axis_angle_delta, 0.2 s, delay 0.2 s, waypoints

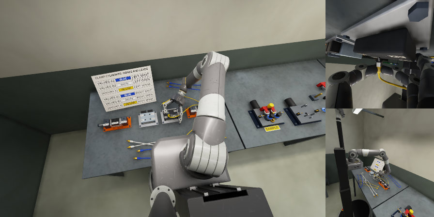R 422 46 66, -67 58 -45, -60 -79 -12, 6, tips 0 -17 158, 30 94 176, 0 12 161, -30 95 176. Base. Head -7 62. Camera 3 149 978, 47 -6 -88, -13 -99 0

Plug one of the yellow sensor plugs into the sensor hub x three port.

position: -0.8 0.5 0.4; rotation: -0.34 0.94 0.04 5.8; gripper: 0.0; thumb: 0.0 1.4 -0.8; index: 0.0 0.1 0.0; middle: 0.0 -2.1 -1.3; ring: 0.0 0.0 0.0
base: 0.0 0.0 0.0
head: -0.2 0.0
